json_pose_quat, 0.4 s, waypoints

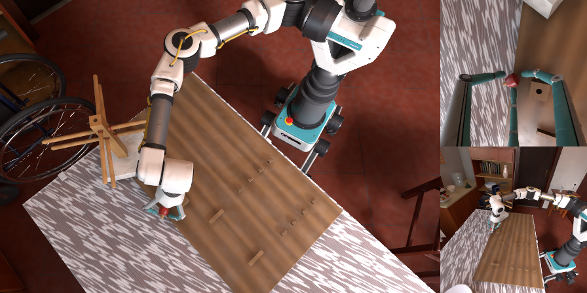R 809 -233 33, 24 -16 -96, -76 59 -29, 43, tips 0 -28 199, 24 14 199, -24 14 199. Base. Camera 875 24 1083, -31 -19 -93, -53 85 0
{"arm": {"position": [0.809, -0.233, 0.033], "rotation": [0.074, -0.436, 0.888, -0.128], "gripper": 0.043, "thumb": [0.000, -0.028, 0.199], "index": [0.024, 0.014, 0.199], "middle": [-0.024, 0.014, 0.199]}, "base": [0.000, 0.000, 0.000]}

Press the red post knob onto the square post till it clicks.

{"arm": {"position": [0.810, -0.232, 0.032], "gripper": 0.035, "thumb": [0.000, -0.024, 0.199], "index": [0.020, 0.012, 0.199], "middle": [-0.020, 0.012, 0.199]}}
